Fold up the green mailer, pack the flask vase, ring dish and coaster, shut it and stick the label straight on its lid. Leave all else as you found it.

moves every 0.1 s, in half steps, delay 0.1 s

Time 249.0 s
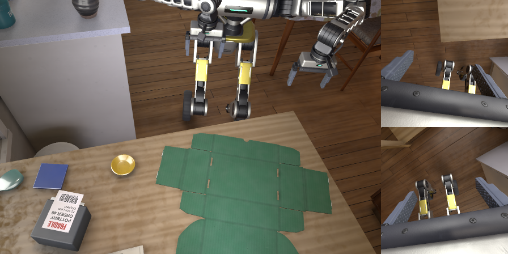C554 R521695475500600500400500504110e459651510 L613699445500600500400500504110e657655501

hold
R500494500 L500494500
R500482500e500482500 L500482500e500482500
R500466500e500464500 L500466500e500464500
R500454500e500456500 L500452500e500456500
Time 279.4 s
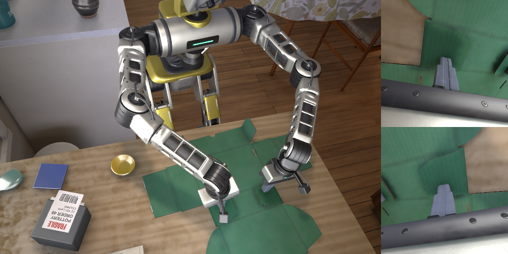C554 R535735345520598507408521466000e467665383 L573735359481598493408479466000e602673433

R456436485499498503500 L543436518
R452444482500500504500 L548444518503500496500
R455456483498500505500 L545456517503500496500
R472476490 L528476510
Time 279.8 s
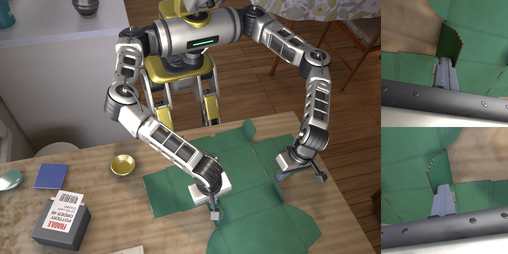C554 R526721342518598506408519466000e461659383 L582722363482598493408481465000e608666437

hold
R500500500
L499500498501500497500
hold
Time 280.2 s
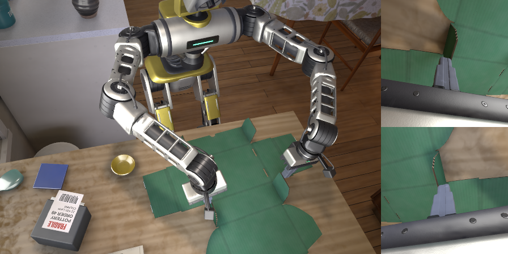C554 R523718340517598506408517465000e459657383 L586719364483598494408482466000e609665438

L500500500500500500500
R500496500500502500540 L498496501500500500540
R498470508501506502540 L486472508499500498540
R495448516501512502540 L466450513497500495540
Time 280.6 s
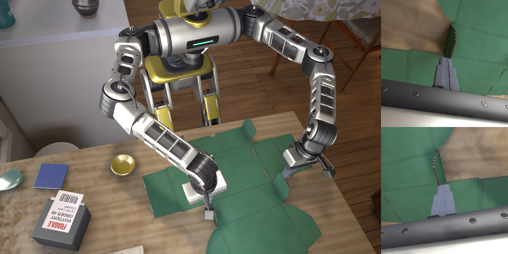C554 R523718341516598506408517466006e459657383 L586718364484599494408483465003e609664438

R491458534501522502540e473464510 L440464528496500488540
R488486550502530504532e464466513 L415492536495500482540
R484502554503536505500 L404506540494498480532e484470495
R484504556503538505500 L404512542495498482500
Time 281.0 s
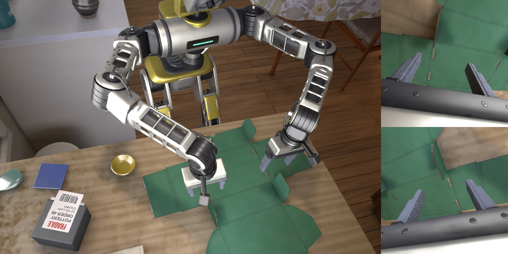C554 R521710347515599504403516481078e453650386 L573712369492599491407490466083e609659439

R486504555503538505500 L420534536494500485500
R486504555503536505500 L439560526496500488500
R486504555503536505500 L467578515
R486504555503536505500 L488584504
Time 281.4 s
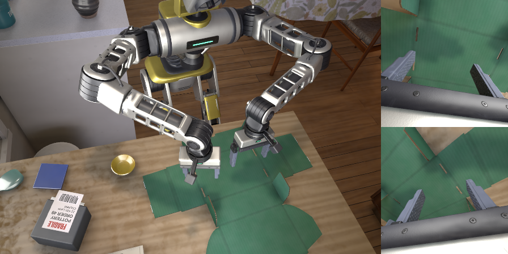C554 R518711361512599501401511512078e445645389 L555721377505599487406500465104e603658435

R486504555503536505500 L500574500
R484504556503538505500 L500558500
R484504556503538505500 L500544500
R486504555503536505500e491476514 L500534500
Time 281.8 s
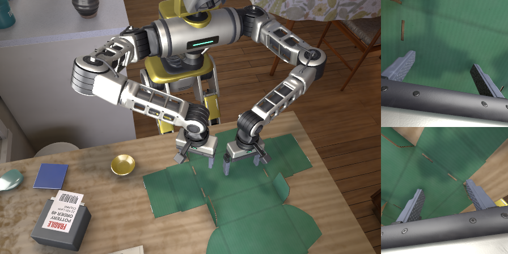C554 R515712372508600500407508536078e442642390 L554735377505599487406500465104e602664434

R486504555503536505500 L500520500
R486504555503536505500
R485506553503538505500
R485506553503538505500
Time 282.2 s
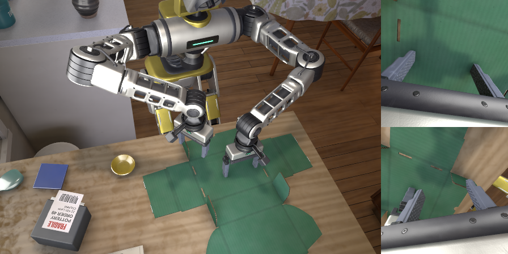C554 R511713384504600499420504560078e440637393 L554737377505599487406500465104e602666433

R486504555503536505500
R488504550503534505500
R493504529502522504500
R498502508
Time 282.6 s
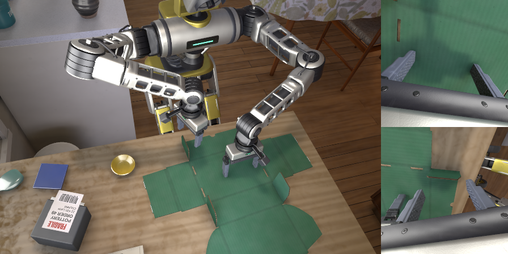C554 R508714396501600500440501580078e440634395 L554737377505599487406500465104e602666433

hold
hold
R502524499e509500495
R504548498
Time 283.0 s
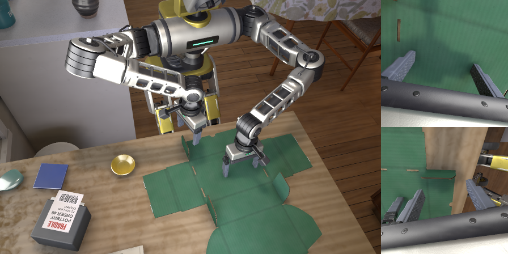C554 R508714397500600500442500582078e441634395 L554737377505599487406500465104e602666433

R503558496
R503558496
R503556496e515532481
R503548496e506540481
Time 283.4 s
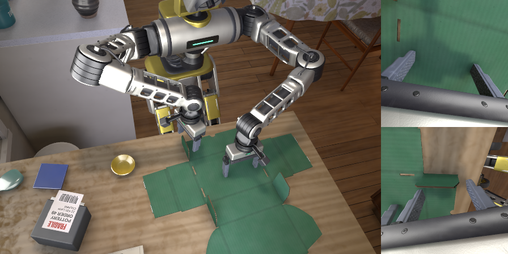C554 R508725397500600500442500582078e445637392 L554737377505599487406500465104e602666433

R502530495e502528487
R502508490e500510496
R506488486
R507474483
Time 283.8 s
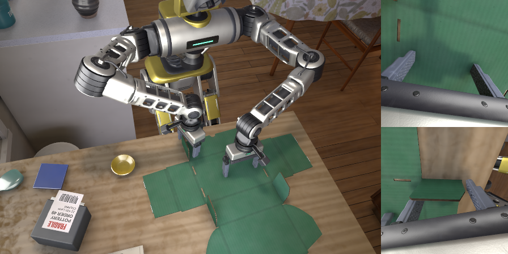C554 R509732396500600500442500582078e446643389 L554737377505599487406500465104e602666433

R508468480
R508468477
R510466472
R512466467
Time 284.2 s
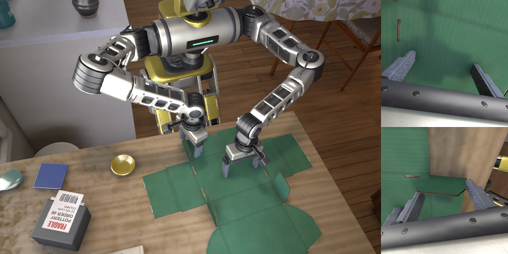C554 R510726393500600500442500582078e445641390 L554737377505599487406500465104e602666433

R515470460
R518472454
R519478447
R520486444
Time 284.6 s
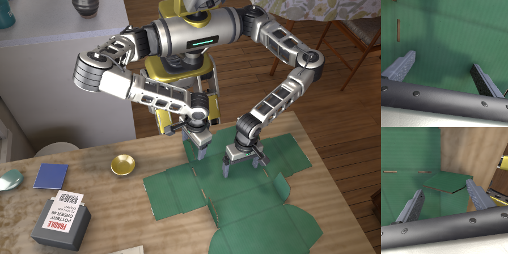C554 R513719386500600501442499582079e445640391 L554737377505599486407500465104e602666433

R520496444
R521498441497502499500e524504494
R519484438497512499500e524496498
R519468433497524499500 L502520504
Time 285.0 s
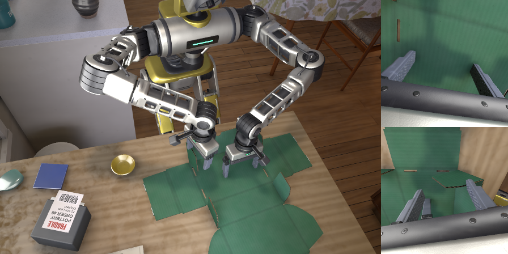C554 R517716375500600501443499582078e449641389 L554737377505599486407500465104e602666433

R526478418497534499500
R536498406499538498500
R541510399500538500500
R541512399498536501500
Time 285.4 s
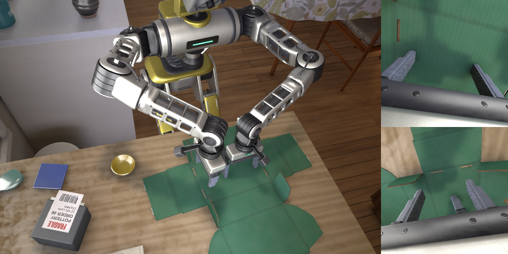C554 R522712358500600500463500593078e458643388 L554737377505599486407500465104e602666433

R535512409498532501500
R531512422498530501500
R521524450497520499500
R510544481
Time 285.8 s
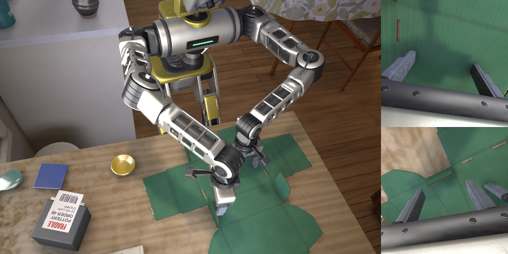C554 R531714337500600500490500599078e479654386 L554737377505599486407500465104e602666433

R500556496
R500560500500500500500
R500558500
R500554500
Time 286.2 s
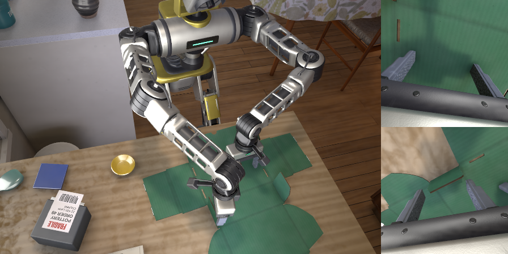C554 R531726336500600500491500600078e479660385 L554737377505599486407500465104e602666433

R499538503
R498516505e497494499
R497494511e487478500
R496478514
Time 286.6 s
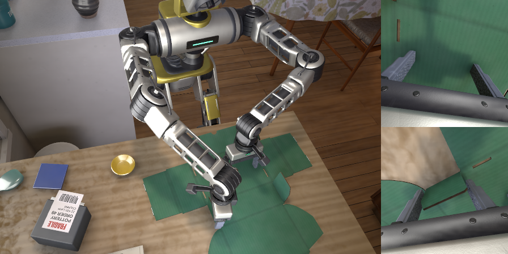C554 R530732337500600500491500600078e479661385 L554737377505599486407500465104e602666433

R494470519
R494468519
R493466524
R491464530
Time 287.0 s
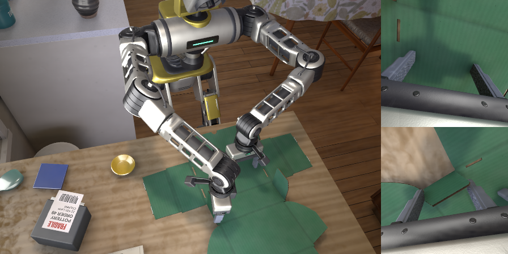C554 R529726340500600499491501600078e475656385 L554737377505599487406500465104e602666433

R487466539
R485470544
R483478550
R483486550
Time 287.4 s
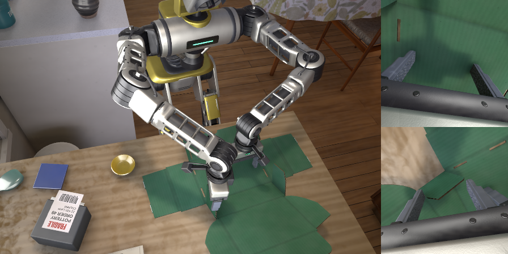C554 R527719347501600499491501600079e467648386 L554737377505599487406500466104e602666433

R487496539
hold
R498504505
hold
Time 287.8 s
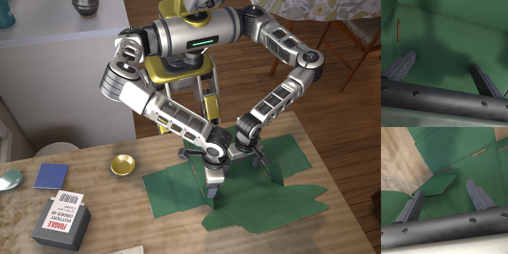C554 R524716354501600498491502600078e462644387 L554737377505599487406500466104e602666433

R499504503
R495504516505500502500
R488504538509500504500
R483508552512500505500
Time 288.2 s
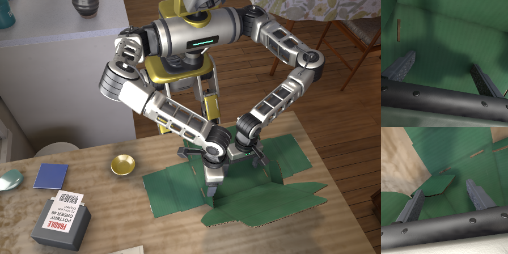C554 R523716357500600500491500600078e461644387 L554737377505599487406500466104e602666433

R481516553514500506500
R484524542514500504500e491500500
R491530530511500503500
R495528516509500504500
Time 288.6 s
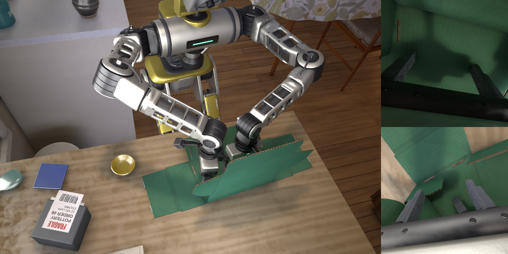C554 R520718367498600507492493599077e457642388 L554737377505599486406500466104e602666433

R497524506
hold
hold
L503484501501498502460
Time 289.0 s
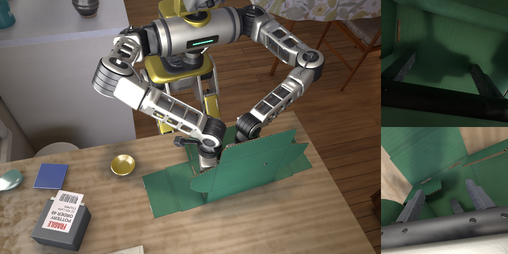C554 R520718368497600507492493599077e457642388 L554737377505599486406500466104e602666433

R498520501 L503448501503498501460
L501412497500500500460
L499402498498500501460
L490408510497492506460
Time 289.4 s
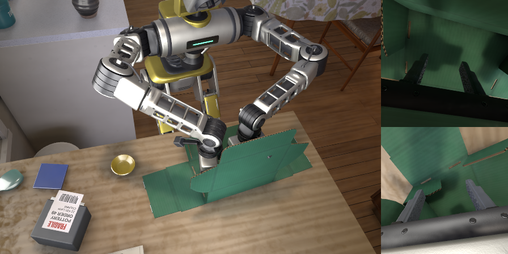C554 R520718368497600507492493599077e457642388 L554724378505599487406500465044e603661434

L477424521492484511472e513456520
L469456530490478515500
L461488537488474520500
L460504540486472521500
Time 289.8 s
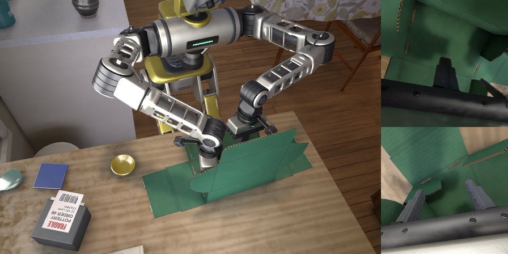C554 R520718368497600507492493599077e457642388 L548710384497598479414486452000e607652439

L458506540486472521500
L458506540484472522500
L460508540484472522500
L460508540486472521500
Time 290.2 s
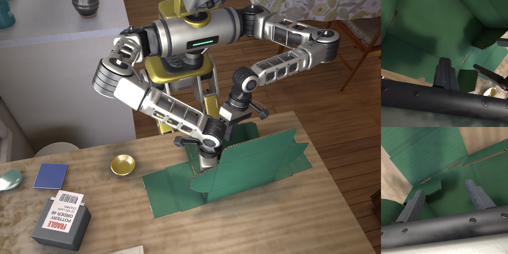C554 R520718368497600507492493599077e457642388 L540711393488594467427469439000e610652442

L460508540486472521500
L461506541486472521500
L461506541486472521500
L460508540486472521500
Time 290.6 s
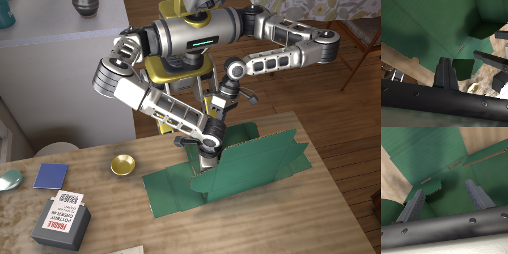C554 R520718368497600507492493599077e457642388 L531712402483587454447452430000e611653442

L462510539486472521500
L463522538486472521500
L466540534486474521500
L478562518490482515500
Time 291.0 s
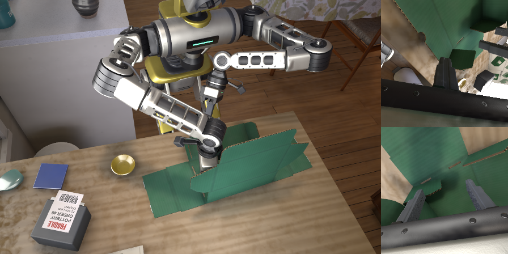C554 R520718368497600507492493599077e457642388 L523716411481578440470438428000e605657436

L490578503495490507500e477556478
L502574490
L506558481
L511520474
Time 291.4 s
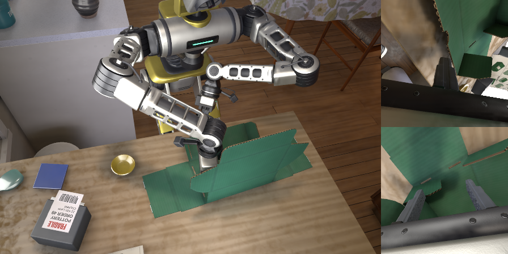C554 R520718368497600507492493599077e457642388 L521731411481575436478433429000e599669431

L512484471501500502500
L513466468
L514466463
L515468456
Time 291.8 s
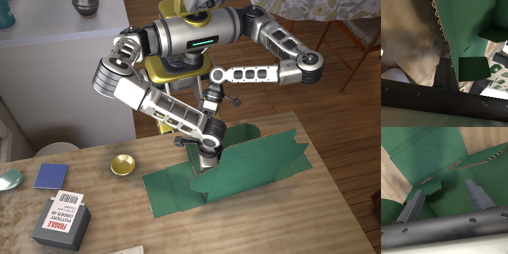C554 R520718368497600507492493599077e457642388 L523727405480575436479433428000e603666434

L518474452
L518480449
R496520500507496501500 L518486449
R493520499507484501500 L512492467
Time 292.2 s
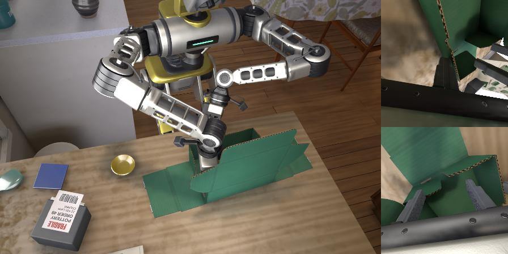C554 R520718368497600507492493599077e457642388 L526722397480575437479434428000e606663436

R488520499507470501500
R487520498509464500500
R487520498509466500500
R491522500503478501500
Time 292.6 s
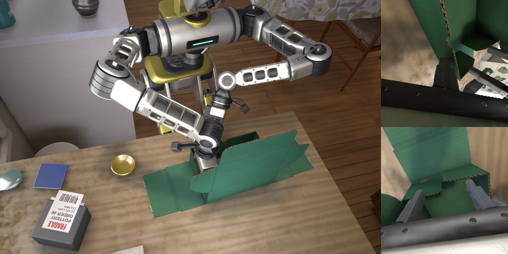C554 R518718367498600507472492596077e455643388 L527722394481575437479434428000e607662437

R495524503497492499500
R497524504494498497500
R497524504493498499500 L500494496
R496524505496498502500 L501468506499502498500e501468506
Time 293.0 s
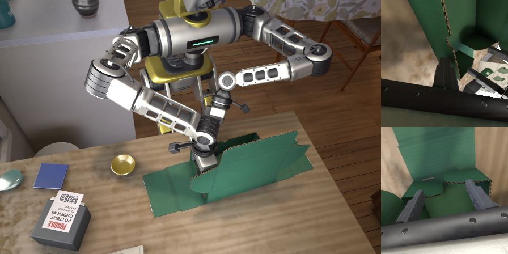C554 R518719366501600500466500594077e452643388 L527722394481575437479434428000e607662437

R497524506501498502500 L507446517503506496500
R503524510 L531454511509516491500
R511524512 L557474497513524486500
R516524514 L573486488515528485500
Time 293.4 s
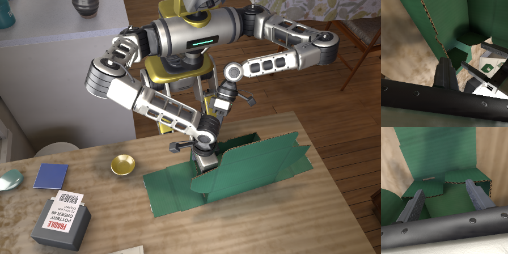C554 R518719366500600500466500594077e452642388 L532713396479578441469438428000e611654441

R516526514 L576494485515530485500
R510526510 L575496483513532486500
L576496485514532484500
L576496485514532484500
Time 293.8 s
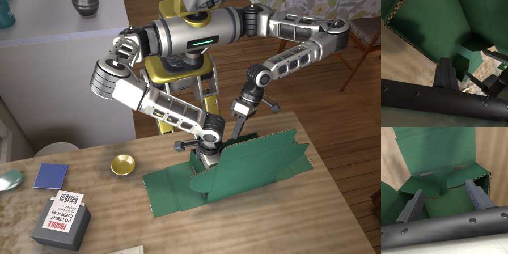C554 R521719368500600500465500594077e455643388 L548711393476586455447450431000e621650454

L576496485514530484500
L577498484514530484500
L577496484514532484500
L577496484514532484500
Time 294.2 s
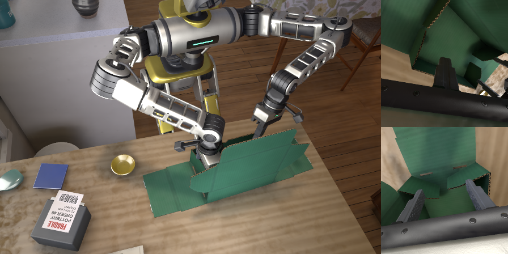C554 R521719368500600500466500594077e455643388 L567710389479593471425466443000e626652460

L578498485514530484500
L585502489514530484500
L594508493513528482500e499500498
L600520501513524482500e504502507
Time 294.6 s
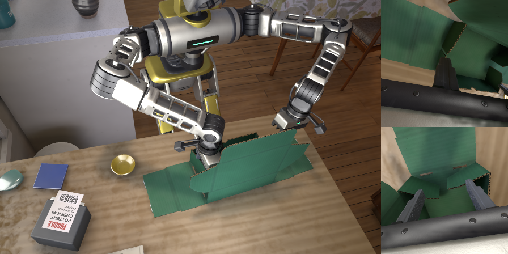C554 R521719368500600500466500594077e455643388 L583710387484597484412479457000e626653460

L600530510510518485500e511508517
L597544521507510487500
L594550527505502488500
L588554530504500491500
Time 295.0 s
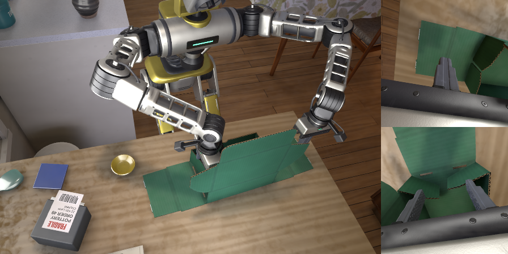C554 R521719368500600500466500594077e455643388 L605717391493599492406491466000e628655463

L580558527502500492500
L558566519
L531568511501500497500
L511544503501500497500
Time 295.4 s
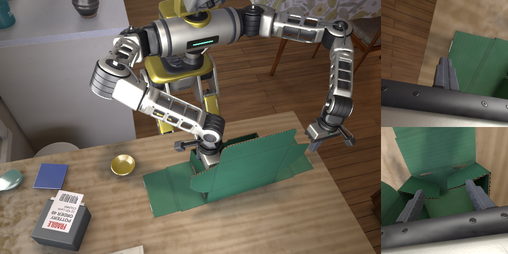C554 R521719368500600500466500594077e455643388 L620730396498600494406495466000e632661469

hold
hold
L502500499
R498522505500500500508 L501504497
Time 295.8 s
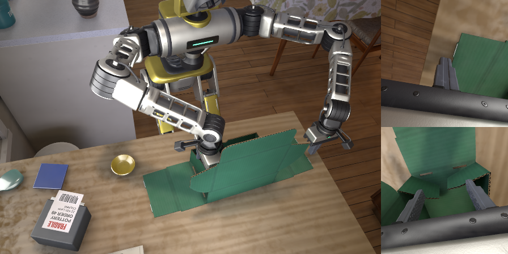C554 R521719368500600500466500594077e455643388 L620734396499600494406496466000e633663469

L501518493
R497524506 L498532488500502500500
L489526488
L483508489
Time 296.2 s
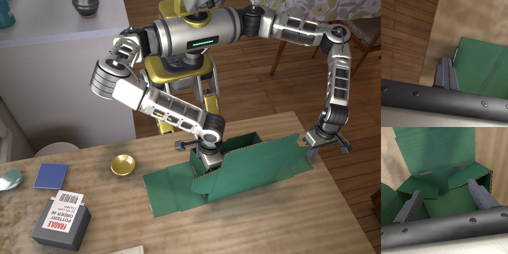C554 R521718368500600500466500594085e455643388 L620738395499600494406497466000e632665467

L485502492
L490494494
L488476495498502505500
L488458495498502508500e502484508
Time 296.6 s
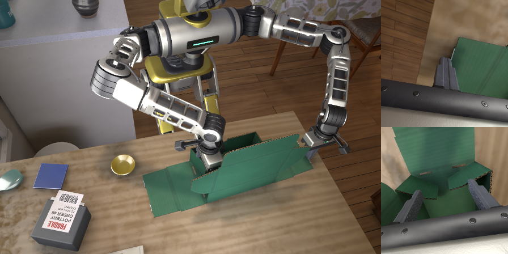C554 R522718368500600501466499594085e455643388 L619737394499600494406497466000e632665466

L483452493493502517500e505484513
L477454492490502528500
L472456490488500533500
L467460488488500536500
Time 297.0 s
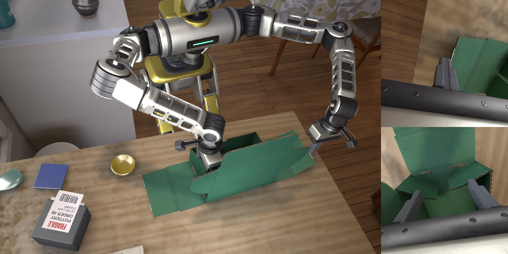C554 R522718368500600500466500594084e455643388 L617727393485598489407482467000e633662469

L461466487488500536500
L458472486488502536500
L450482483488502533500
L447494481490500528500
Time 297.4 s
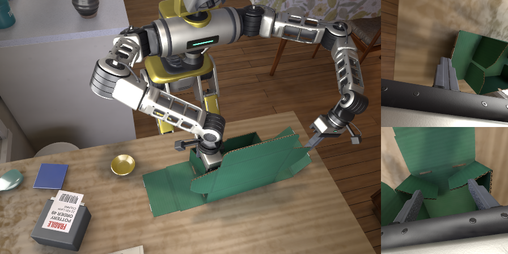C554 R522718368500600500466500594084e455643388 L609720390461590480415457470000e634665473

L453516480492498515500
L465542480494498506500
L479566486498498501500
L494584492e498524488
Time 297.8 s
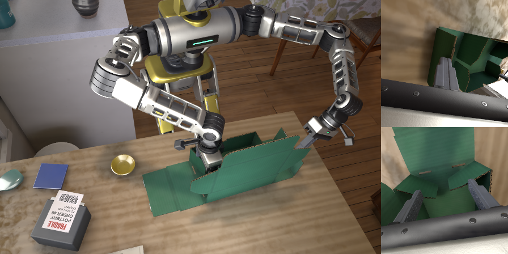C554 R521718369500600500466500594085e455643388 L601721387452584473420446473000e634668473

R497524499 L499566494e496518488
L502548499
L496516497499498498500
L489478492496498497500
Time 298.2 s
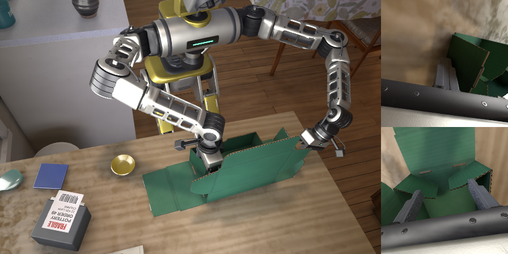C554 R522718369500600500466500594084e455643388 L601735387453584474420447472000e634672471

L482460487495498498500
L481458485
L476460485497498499500
L474462485497498499500
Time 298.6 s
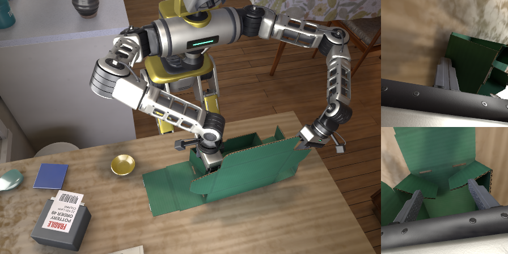C554 R522718368500600500466500594085e455643388 L598727385455584471420447472000e634670471

L468464483496498500500
L468470483496498500500
L478482489
hold
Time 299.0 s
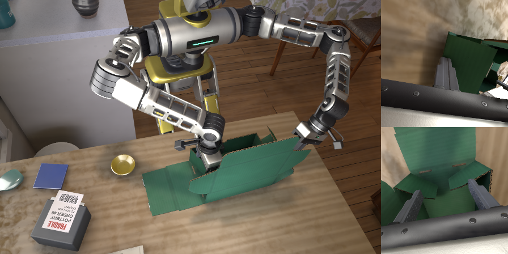C554 R522718368500600500466500594085e455643388 L592720382456584469420447472000e633667469

hold
hold
L492506486494502514540
L483510477488502524540
